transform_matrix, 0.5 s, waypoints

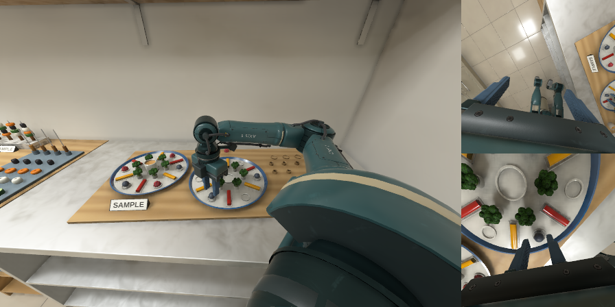R 381 -308 62, -1 0 -100, -100 0 1, 34. L 506 223 369, 0 0 -100, 0 -100 0, 110. Base. Head -49 32. Camera 88 -68 427, 56 -64 -52, -75 -66 0
right matrix: -0.002 -1.000 -0.006 0.381 -1.000 0.002 0.004 -0.308 -0.004 0.006 -1.000 0.062; gripper: 0.034
left matrix: 1.000 0.000 0.001 0.506 0.000 -1.000 0.000 0.223 0.001 0.000 -1.000 0.369; gripper: 0.110
base: 0.000 0.000 0.000
head: -0.855 0.550

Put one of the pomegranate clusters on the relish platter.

right matrix: -0.003 -1.000 -0.007 0.433 -1.000 0.003 0.004 -0.382 -0.004 0.007 -1.000 0.082
left matrix: 1.000 0.000 0.001 0.507 0.000 -1.000 0.000 0.223 0.001 0.000 -1.000 0.368
